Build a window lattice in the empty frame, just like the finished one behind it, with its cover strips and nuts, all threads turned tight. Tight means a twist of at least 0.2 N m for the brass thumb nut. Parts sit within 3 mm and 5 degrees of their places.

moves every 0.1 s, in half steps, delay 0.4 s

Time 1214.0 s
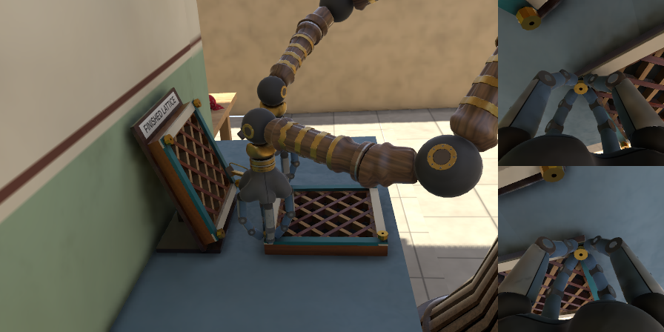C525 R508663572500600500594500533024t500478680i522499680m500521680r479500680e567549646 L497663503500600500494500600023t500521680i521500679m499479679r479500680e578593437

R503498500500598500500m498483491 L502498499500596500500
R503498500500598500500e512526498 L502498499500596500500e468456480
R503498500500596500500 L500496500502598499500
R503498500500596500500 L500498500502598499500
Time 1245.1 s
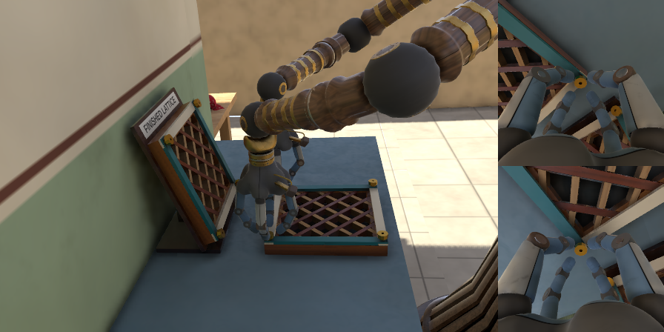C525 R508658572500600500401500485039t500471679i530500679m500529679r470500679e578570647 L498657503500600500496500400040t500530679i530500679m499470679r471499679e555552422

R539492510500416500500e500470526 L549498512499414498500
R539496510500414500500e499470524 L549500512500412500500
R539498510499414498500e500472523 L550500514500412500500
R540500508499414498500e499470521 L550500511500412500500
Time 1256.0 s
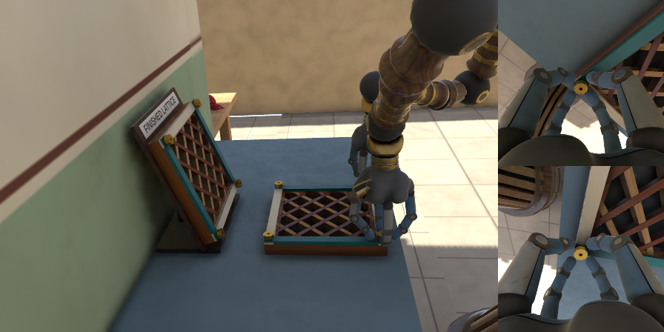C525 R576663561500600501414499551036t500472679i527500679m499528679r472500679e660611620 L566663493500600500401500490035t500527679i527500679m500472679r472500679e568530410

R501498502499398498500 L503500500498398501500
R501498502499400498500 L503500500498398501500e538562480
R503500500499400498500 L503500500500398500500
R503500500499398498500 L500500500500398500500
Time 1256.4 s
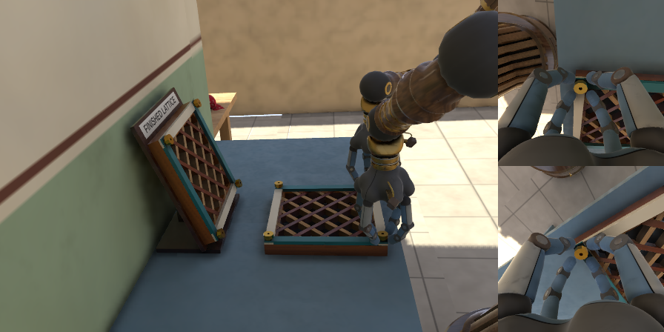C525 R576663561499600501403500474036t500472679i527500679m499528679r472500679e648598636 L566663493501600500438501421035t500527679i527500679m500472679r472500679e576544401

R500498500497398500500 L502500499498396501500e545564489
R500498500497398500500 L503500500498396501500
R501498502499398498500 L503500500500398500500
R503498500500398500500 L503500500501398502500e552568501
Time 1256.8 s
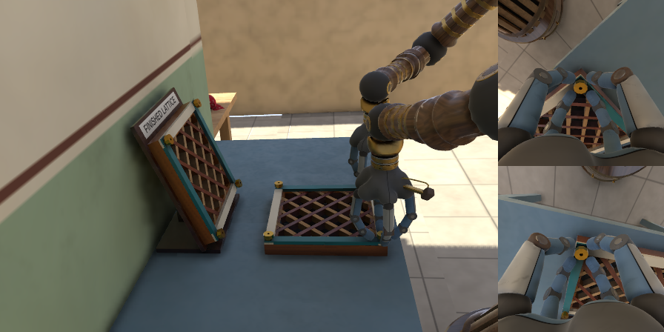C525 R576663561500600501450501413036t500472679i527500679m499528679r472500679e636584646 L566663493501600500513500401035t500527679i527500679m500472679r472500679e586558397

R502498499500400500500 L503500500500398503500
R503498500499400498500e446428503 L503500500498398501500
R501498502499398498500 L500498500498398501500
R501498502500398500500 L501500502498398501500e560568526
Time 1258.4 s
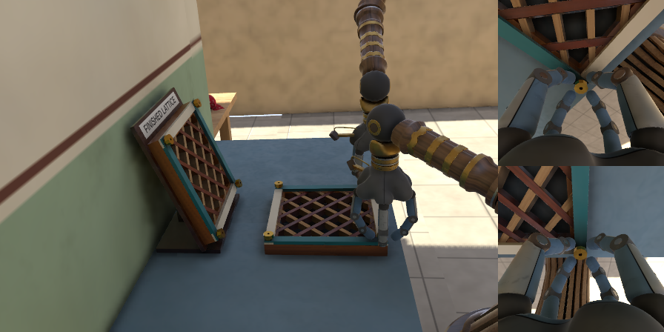C525 R576663562500600500580500559036t500472679i527500679m499528679r472500679e599535645 L566663493500600500525499597035t500527679i527500679m500472679r472500679e632608413

L501500502500502500500
Rt500505500i494500500m500495500r505500500 Lt500494500i495500500m500505500r505500500
R502500499500502500500t500505500i494500500m500495500r505500500 L502498499500502500500t500494500i495500500m500506500r505500500
R502500499500504500500t500505500i494500500m500495500r505500500 L502498499500504500500t500494500i495500500m500506500r505500500
R503498500500508500500t500505500i494500500m500495500r505500500 L502500499500508500500t500499499i495500500m500506500r505500500
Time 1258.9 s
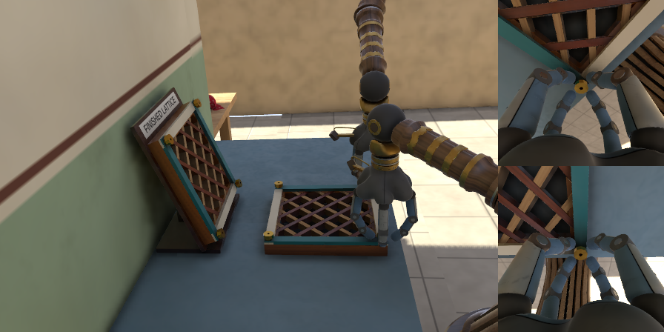C525 R576663562500600500581500559032t500475679i525500679m500526679r474500679e600535645 L566663493500600500525500597030t500524679i525500679m500474679r474500679e631608414

R503500500500520500500t500500499i499500499r501500499 L502500499500520500500t500496498i498501499m500503499r502500499
R503500500500536500500t500505497i493500496m500494497r507500496 L502500499500536500500t500492496i493501496m500508495r507500496
R503500500500566500500t500509495i487500493m500489494r512499493 L502502499500566500500t500488494i488501493m501513492r512499493e454460460
R502500499501592502500t500512494i483500491m499486492r516499492 L502500499501592502500t500486493i484501491m501516491r515499492
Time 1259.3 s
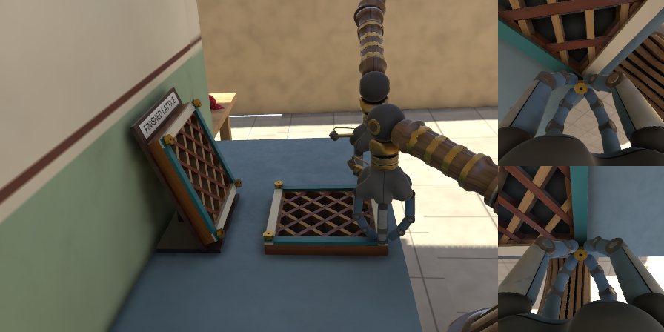C525 R576663561500600500582500557022t500480680i520500680m500521679r479500680e600535645 L566663493500600500528500596021t500520681i520499680m500479680r479500680e631607413

R502498499501604502500i484501491 L502500499500604500500i485501492e428432450
R502498499500608500500r515499492 L500498497500608500500
R502500499500608500500 L500498497502608499500t500488494e427424464
R502498499501606502500m500486492 L500498497502608499500
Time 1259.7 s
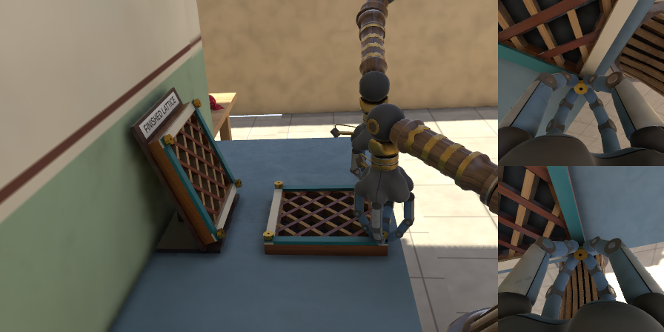C525 R576663562500600500598500521019t500480679i518500679m500519679r480500679e606544648 L566663493500600500563500578019t500519680i519499679m500481679r480501679e622599405

R502498499501606502500 L500498497500608500500
R502498499500608500500e549566497 L500498497500608500500e435424486
R502498499500608500500 L500498500500606500500
R502498499501606502500 L500498500502606499500
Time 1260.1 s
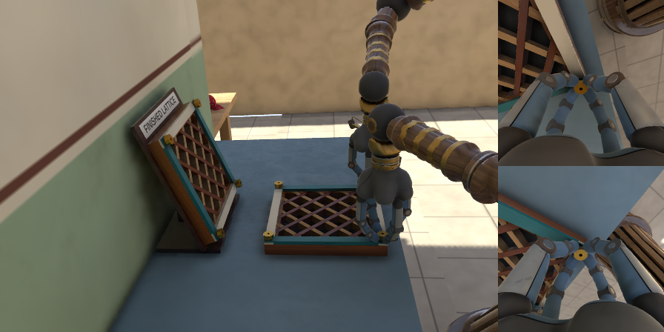C525 R576663562500600500582499442019t500481679i518500679m500519679r480500679e617559651 L566663493500600500600500507018t500519680i519499679m500481679r481500679e606583397

R502498499503606500500 L499498498502608499500e441422504
R500498500502606499500 L500498500500608500500
R500498500500606500500 L500498500500608500500
R502498499501606502500 L500498500500608500500
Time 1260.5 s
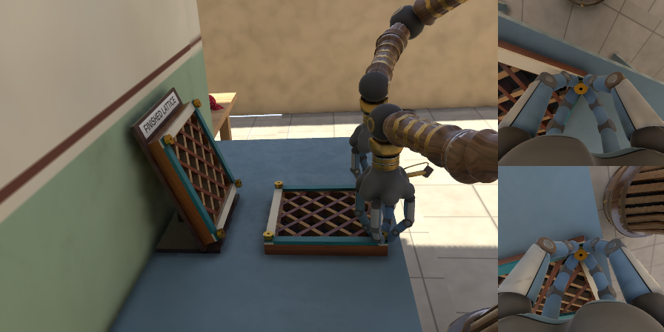C525 R576663561500600499513499401019t500481679i519500679m500519679r480501679e629574650 L566663493500600500573500432018t500519680i519499679m500481679r481500679e593567396

R502498499501608502500 L500498500500608500500e452428523
R500498500501608502500 L500498500500608500500
R501498502503606500500 L500498500500608500500
R503498500503606500500 L500498500502608499500e461434534
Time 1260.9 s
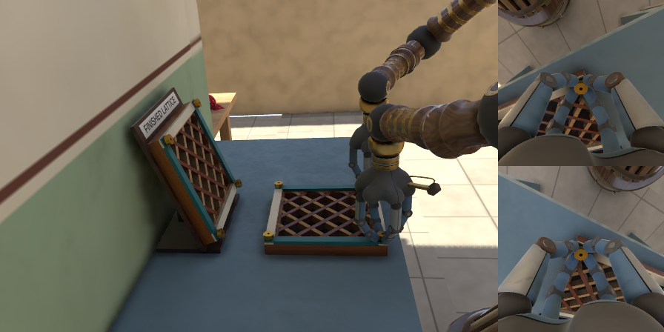C525 R576663561501600499436500423019t500481679i519500679m501519679r480501679e642591642 L566663493500600500499500400018t500519680i519499679m500481679r481500678e581552399

R502498499501606502500 L500498500500606500500
R503498500501606502500e548552422 L500498500500606500500
R503498500501606502500 L499498506502610499500i490503494m504517491
R502498499502606499500i484500491m498486492r514498492 L501500507500610500500i489501493m504517491e467440555
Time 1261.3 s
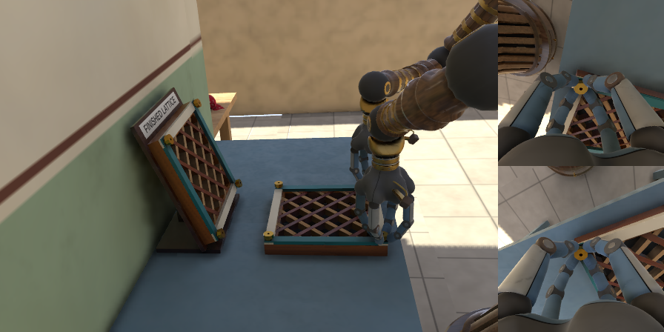C525 R576663561501600500400501495019t500481679i519500679m501519679r480501679e655606628 L566663493500600500425500433018t500518680i519499679m500480679r481500679e572537405

R502498499502606499500 L503498503500608500500i487499493m500517491r516501492
R503498500503606500500e535532397 L504500502500608500500r515503493
R503498500504608502500 L504500502502608499500i486498492m499517491
R503498500503600500500e526518399 L505498503502600499500
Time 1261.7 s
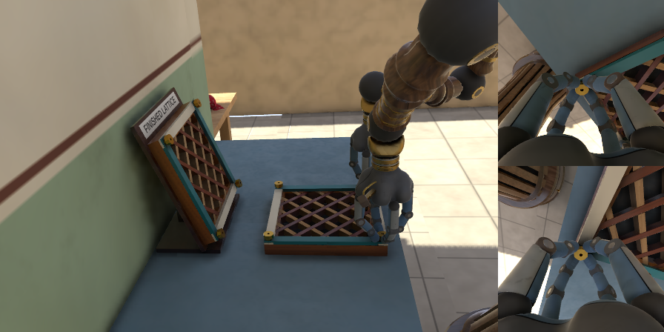C525 R576663561500600499429501570019t500481679i519500679m501519679r480501679e665617609 L566663492500600500400500509019t500518680i516501677m499480680r478499679e565523415

R504498499501560502500 L507498502500562500500
Re505502483
hold
hold
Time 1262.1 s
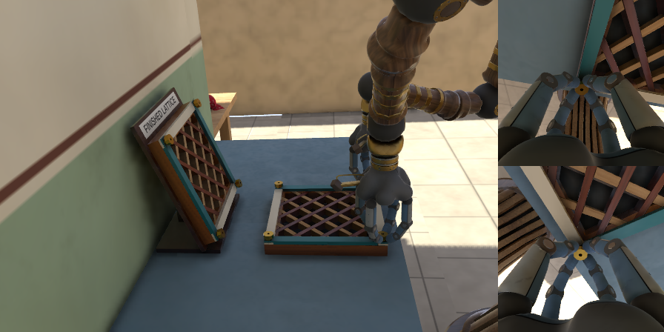C525 R576663562501600499503501600019t500481679i518500679m500519678r480500679e673622585 L565663493500600500439500579018t500518680i516500677m497480679r478500680e560512427

R504498499500500500500
L503498500500500500500
hold
hold
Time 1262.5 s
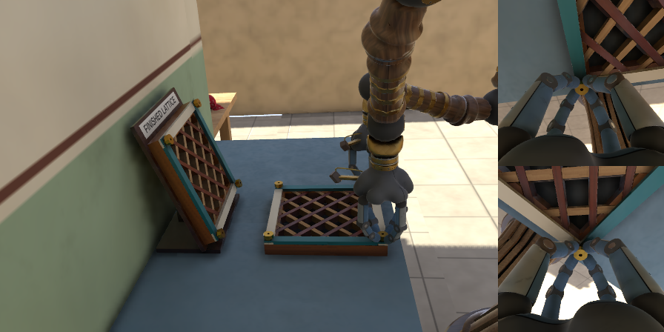C525 R576663562500600500520500598019t500481679i518500679m499519678r480500679e673623583 L565663493500600500454500589018t500518680i516499677m497480679r478500680e560511428

Ri485499492m501486492r515498492 Lt501489494i486499492r516501492
L503498500500500500500t501489494
Lt502489494
Lt502489494
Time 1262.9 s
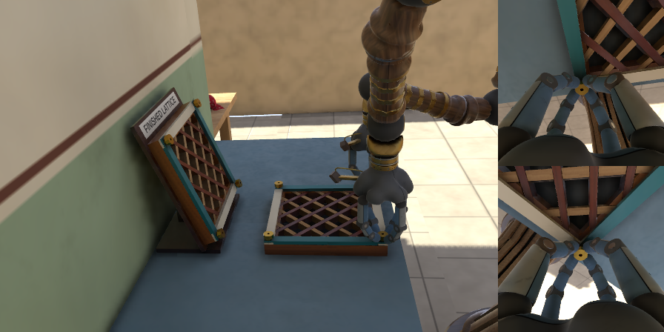C525 R576663562500600500520500598019t500481679i518501679m500519679r480500679e673623583 L565663493500600500455500589018t500518680i516499677m497480679r478500680e560511428

Lt502489494
Ri486499493 Lt502489494m501516491r515501492
R504496499t500505498i493499497m500493497r507499497 Lt501495497i493499496m500508496r507500496
Rt500499500i501500500m500501500r499500500e494498515 L506498501500498500500t500501500i501500500m500500501r500500501e503512487
R504496499500498500500e493498526 L507498499m500499500r499500500e505516483
R504498499500496500500t500498499i501500499m500501499r499500499e493496529 L507498499500496500500t500501500i501500500m500499500r499500500e502510490
R503498500500494500500t500498499i501500499m500501499r498500499e493496526 L506500501500492500500t500501499i501500499m500498499r498500499
R503498500500490500500t500496500i503500499m500502499r497500500 L503500500500490500500t500503499i502499499m500496499r496500499
R504500502500476500500t500494501i508499500m500507500r494500501 L503500500500476500500t500509499i509499500m501493499r493500499
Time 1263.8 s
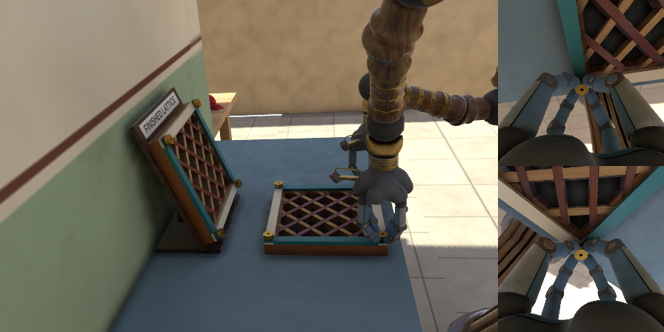C525 R576663561500600500520500598022t500480679i520501680m500521679r478500679e673622586 L565663493500600500454500589021t500520680i518500678m497479680r477500680e560513426

R504500502500458500500i507499500m500506500 L503498500500458500500t500507500i511499501m502495500r496500500
R501500502498436501500t500497500m500503500r497500500e479486569 L502498499500436500500t500504500i507500501m502497500r499500500
R501500502498412501500 L502500499500412500500i502501501m502499500
R503500503500400500500 L503500500500400500500
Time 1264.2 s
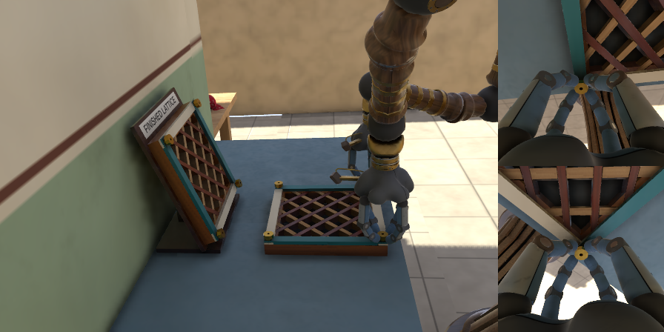C525 R576663561500600500513500599027t500477679i522501678m500523678r476500679e671622591 L566663493500600500448500585027t500522679i520500677m497476679r474500679e561515424

R503498500499396498500e453458598 L503500500500396500500e524552457
R502498499499396498500 L503500500500396500500
R501498502497396500500 L501500502498396501500
R501500502497396500500e446444583 L500500500498396501500
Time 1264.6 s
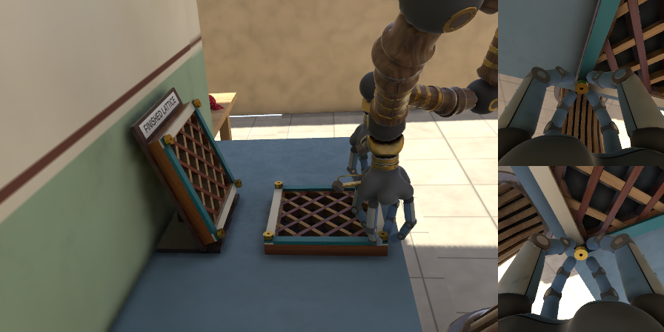C525 R576663562500600501458499591036t500473679i528500679m500528678r472500679e666617609 L566663493500600500410500544036t500528679i529500678m500472679r472500679e565524414

R501498502499394498500 L503500500500396500500
R501498502499394498500 L503500500500396500500e536560468
R502498499497396500500 L502500499498396501500
R502498499497396500500 L503500500498398501500
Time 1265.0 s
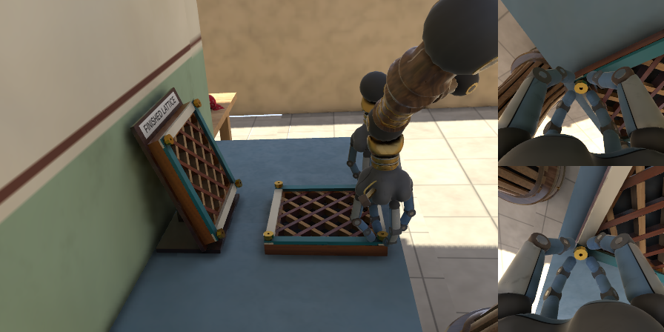C525 R576663561499600501406499533036t500473679i528500679m500528678r472500679e654605629 L566663493500600500406500465036t500528679i528500679m500472679r472500679e572536406

R501498502499396498500 L503500500501398502500e542562479
R501500502499402498500e451440532 L502500499501402502500
R501500502499412498500e462454520 L502500499500410500500
R502498499499414498500 L503500500498414501500
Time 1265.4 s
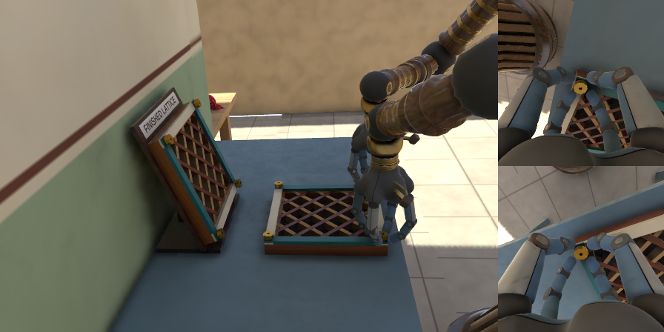C525 R576663561499600501411500454036t500473679i528500679m500528678r472500679e642591642 L566663493500600500460500408036t500528679i528500679m500472679r472500679e580551399

R502498499500408500500 L503498500498408501500
R501498502498400501500 L503500500500400500500
R501498502499396498500 L503500500500396500500e555570504
R501498502499396498500 L501500502498396501500
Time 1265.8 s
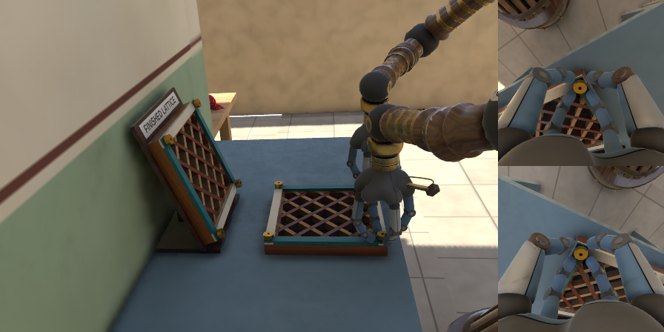C525 R576663561500600500465500406036t500473679i528500679m500528678r472500679e631579648 L566663493500600500532500405036t500528679i528500679m500472679r472500679e590563396

R502500499499396498500 L501500502498396501500
R502500499500396500500 L503500500498396501500e560570520
R503498500500396500500 L502500499498396501500
R501498502499396498500 L502500499498396501500
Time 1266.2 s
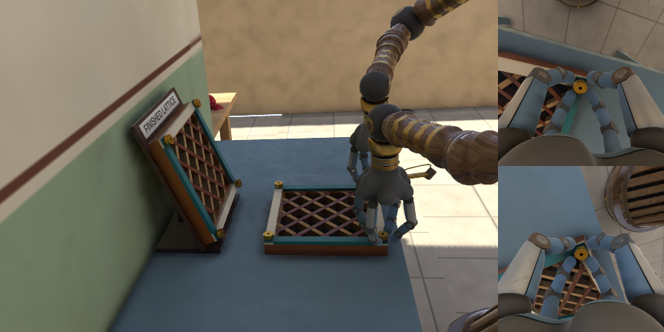C525 R576663561500600500541500409036t500473679i528500679m500528678r472500679e620563651 L566663493501600500589500454036t500528679i528500679m500472679r472500679e602579396

R501498502499398498500 L503500500500398503500e566564539
R503498500498398501500 L503500500500398503500
R502498499498396501500 L503500500498396501500e564560556
R501498502499406498500 L503498500498406501500
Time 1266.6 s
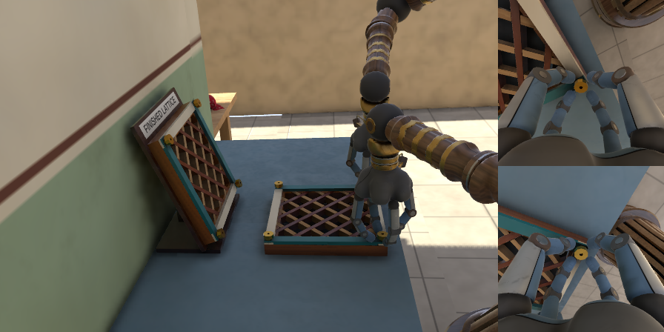C525 R576663561500600501594500466036t500473679i528500679m500528678r472500679e609549649 L566663493501600500594499533036t500528679i528500679m500472679r472500679e617595403

R500498500499444498500 L503500500498446501500
L501500502498484501500
R503500500
hold
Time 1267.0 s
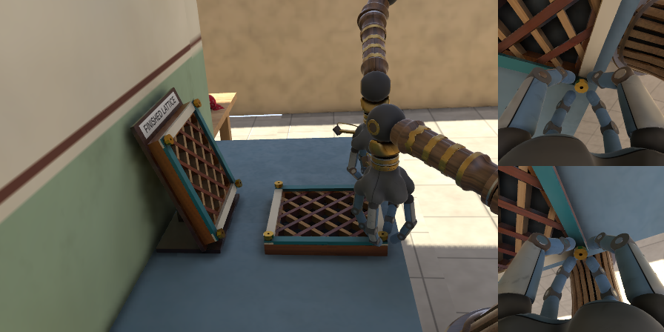C525 R576663561500600500590500543036t500473679i528500679m500528678r472500679e600535645 L566663493501600500543499590036t500528679i528500679m500472679r472500679e632608414

Rt500503500i497500500m500498500r503500500 Lt500496500i497500500m500504500r504500500
Rt500505500i496500500m500496500r505500500 L503500500t500494500i496500500m500505500r505500500
Rt500505500i496500500r505500500 Li496500500m500505500r506500500
R503500500501502502500t500505500i495500500m500496500r505500500 L502500499500502500500t500494500i495500500m500506500r506500500
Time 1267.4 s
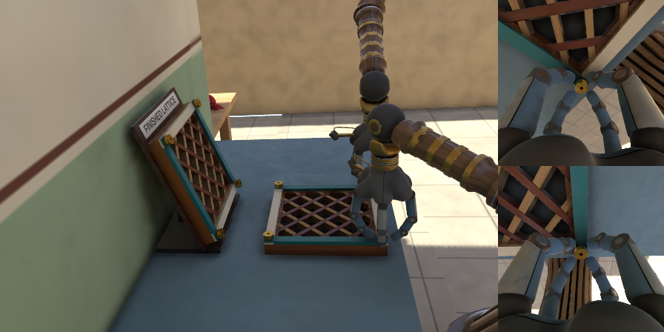C525 R576663561500600500582500557036t500473679i528500679m500528678r472500679e599534645 L566663493500600500528500596036t500528679i528500679m500472679r472500679e633610415

Rt500505500i495500500m500496500r505500500 Lt500494500i495500500m500506500r506500500
R502500499500504500500t500505500i495500500m500496500r506500500 L502500499500504500500t500499500i495500500m500506500r506500500
R502500499500508500500t500500499i495500500m500495500r501500499 L502500499500508500500i495500500m500506499r501500499
R501500502500520500500t500499499i499500500m500495500 L502500499500520500500t500498499i499500500m500502499r503500499
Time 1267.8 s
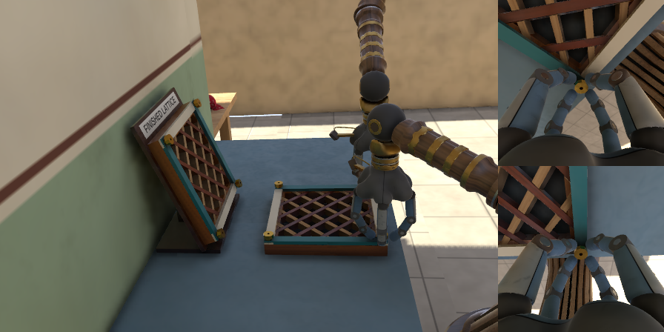C525 R576663561500600500582500557027t500478679i524500679m500524679r477500679e599535645 L566663493500600500529500596026t500523679i524500679m500477679r477500679e633609415

R501500502500538500500t500505498i495500498m500496498r507499497e511516507 L503500500500538500500t500492497i495500497m500507496r509499496e470476473
R502500499500568500500t500510496i491501494m500493495r513499494 L503500500500570500500t500488495i489500494m501512494r515499493
R502500499500594500500t500511496i489501494m500491494r514499494 L502500499500596500500t500487493i485500491m500517490r518499490
R503500500500604500500t500510495i488500493m499489494r515498493 L502500499502604499500e429434447
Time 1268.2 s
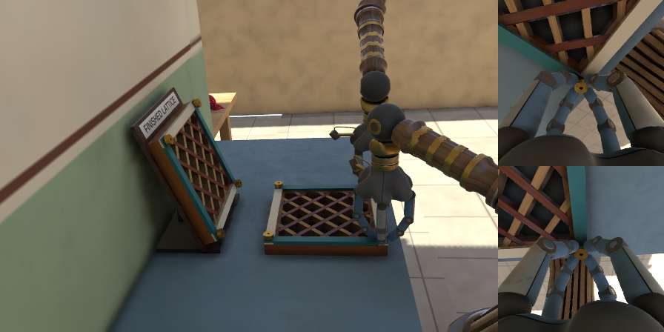C525 R576663561500600500586500552022t500479679i520500680m500521679r479501680e600536645 L566663493500600500534500594021t500522680i520500680m500481680r479501680e632608414

R503498500500606500500t500511495i487499493m499487493r516498492 L502498499502606499500t500488494m500516491r516500491
R503498500501606502500t500511494i486499492m499486492 L502498499502608499500i486501492
R503500500503606500500 L502498499502608499500e430424471
R502498499502606499500r516497491 L502498499500606500500
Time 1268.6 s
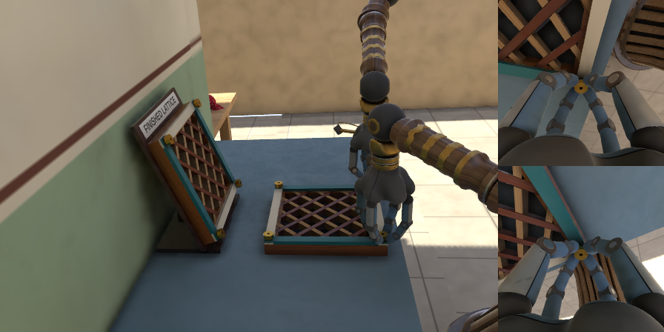C525 R576663561500600500600500497019t500481679i519500678m500520678r480501679e608546649 L566663493500600499580501560018t500519679i520500678m500481679r481500679e619597403

R502498499500606500500 L502498499500606500500
R502498499501606502500 L502498499502608499500e436424490
R502498499501606502500 L502498499502608499500
R502498499500606500500 L502498499502606499500
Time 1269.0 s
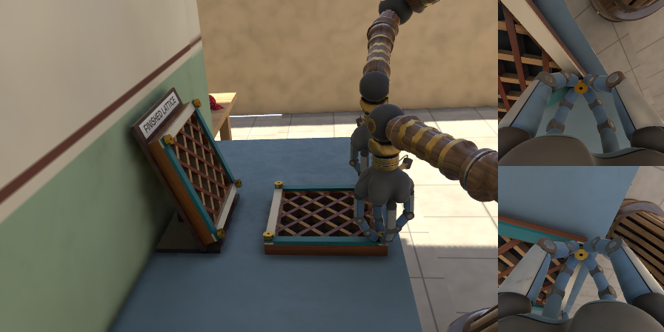C525 R576663562500600500566500425019t500482679i519500678m500520678r481501679e619562651 L566663493500600500598500482018t500519679i520500678m500481679r482500679e604581397

R502498499500604500500 L502498499499606498500e444426510
R502498499501604502500 L502498499500608500500
R502498499501606502500i486500492m498487493 L502498499500608500500
R502498499500606500500e553566457 L502498499500606500500e451428522
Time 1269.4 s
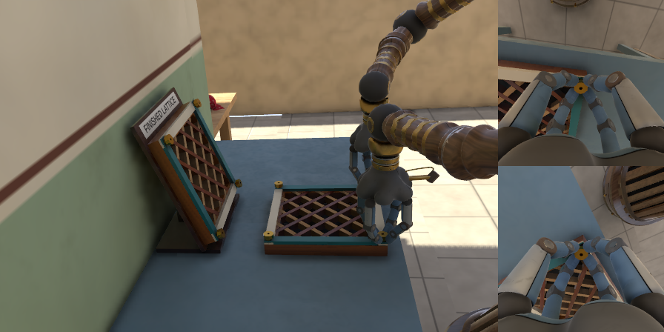C525 R576663562500600500490500401019t500482679i519500678m501520678r481501679e631578649 L566663493500600500554500416018t500519679i520500678m500481679r482500679e591565396

R502498499500606500500 L502498499499608498500
R502498499501606502500 L502498499499608498500
R502498499501606502500 L502498499500606500500
R502498499501604502500 L502498499500606500500e462436536
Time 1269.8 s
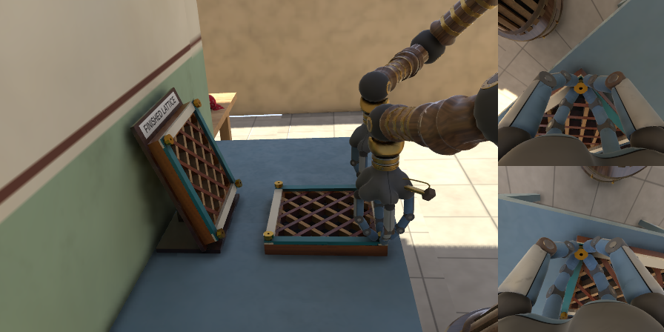C525 R576663562500600500420500439019t500481679i519500678m500520678r481501679e644593640 L566663493499600500475500403018t500519679i520500678m500481679r481500679e579549399

R502498499503604500500 L500498497500608500500
R502498499502606499500e543548416 L500498497500608500500
R502498499501606502500 L502498499499608498500
R502498499501604502500 L502498499499606498500
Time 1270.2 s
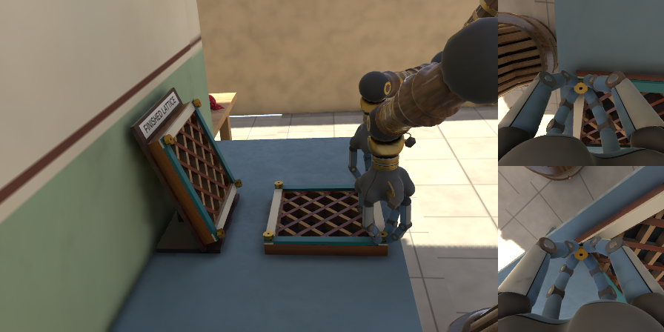C525 R576663561500600499401500517019t500481679i519500678m500520678r481501679e657608626 L566663493500600500412500452018t500519679i520500678m500481679r481500679e571535407

R502498499501604502500e537534400 L502498499500606500500e474444554
R502498499503606500500 L502498499500608500500
R502498499503596500500m498487493r516496492 L502498499500598500500i486503493m501517491r516499491
R502498499503554500500e513508446 L502498499500556500500
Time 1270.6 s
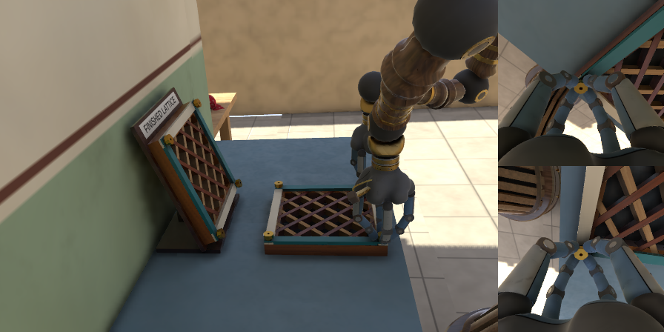C525 R576663561500600499445501583019t500481679i519500678m500520678r481501679e667618605 L566663493500600500405500532018t500519679i519499678m500481679r481500679e564523416

R503496500501516502500 L502498499498518501500
hold
hold
Ri487498493r516498491
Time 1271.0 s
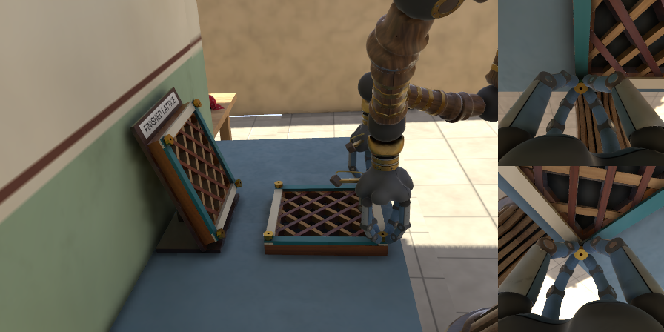C525 R576663561501600499515501599019t500482679i519501678m500520678r481501679e672622586 L566663493500600501451500587018t500519679i519500678m500481679r481500679e561513426

hold
R504496499
hold
hold
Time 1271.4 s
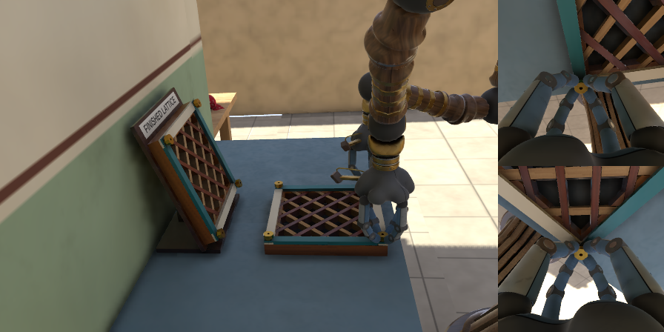C525 R576663561500600499517501598019t500481679i519500678m499520678r480500679e673622586 L566663493500600500454500589018t500519679i519500678m500481679r481500679e560513426

R504494499t500508496i491499495m499491495r511498494 Lt500492496i490501495m501512494r512499494
Rt500502499i497500499m500497499r503499499 Lt500498499i497500499m500504499r503500499e504512486
R503494500501498502500t500499500i501500500m500501500r499500500 L502496499500498500500t500501500i501500500m500499500r499500500
R504494499501496502500t500499500i501500500m500501500r499500500 L502498499500494500500t500501500i501500500m500499500r499500500
R504498499500492500500t500498499i502500499m500502499r499500499 L500498500500490500500t500501499i502500499m500498499r499500499
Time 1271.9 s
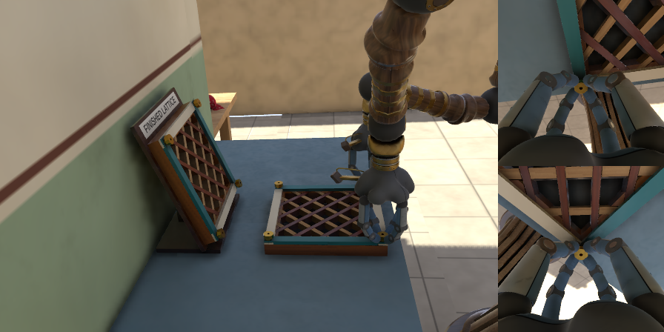C525 R576663561500600499517500598019t500481679i519500678m499520678r480500679e673622586 L566663493500600500454500589018t500519679i519500679m500481679r481500679e560513426

R504500502500484500500t500498499i502500499m500502499r498500499 L500498500500486500500t500502499i503500499m500498499r498500499
R503500500500468500500t500493500i506500500m500506500r494500500e487496539 L503500500500470500500t500506499i506500500m500494499r494500499
R503500500500450500500i507500500m500506500r494500500 L503500500500450500500t500507500i506500501m500493500r493500499
R503500500500428500500i504499501m501503501 L503498500500426500500t500504500m500495500r495500500
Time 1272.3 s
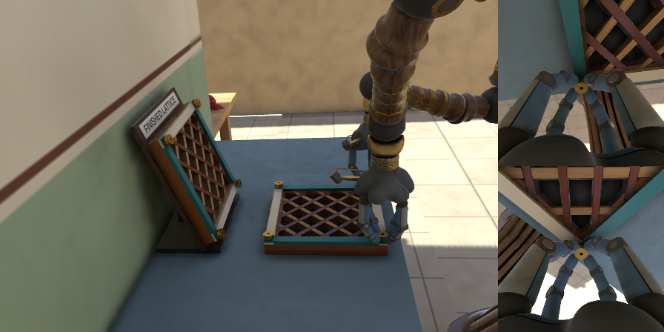C525 R576662561500600500514500599023t500479679i521501679m499522679r479500680e673622587 L566663493500600500450500587023t500521680i521500679m499479680r478500680e561515424

R501498502500410500500e466474595 L503498500500408500500r498500500
R501498502499400498500 L503500500500400500500
R503500503497398500500 L501500502498398501500e524552463
R503500500497400500500 L501500502498400501500
